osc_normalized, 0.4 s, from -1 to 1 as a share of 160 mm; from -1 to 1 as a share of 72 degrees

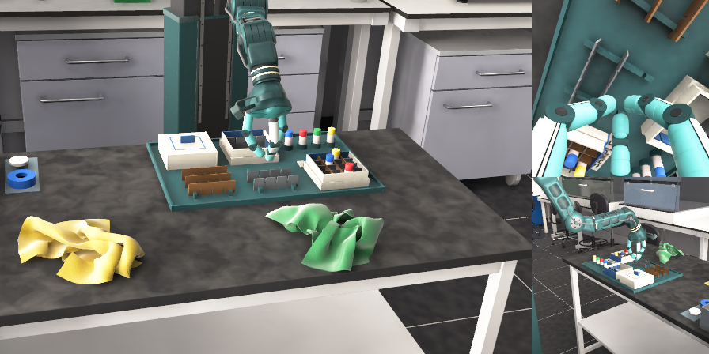R 522 -178 918, 1 6 -100, -97 24 0, 11, tips 0 -14 153, 12 7 152, -12 7 152. Base. Camera 1728 -956 1584, -75 48 -45, 51 86 7

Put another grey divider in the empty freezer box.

[0.072, -0.019, -0.032, -0.003, 0.002, 0.000, 0.82, 0.000, 0.000, 0.000, 0.000, 0.000, 0.000, 0.000, 0.000, 0.000, 0.000, 0.000, 0.000]
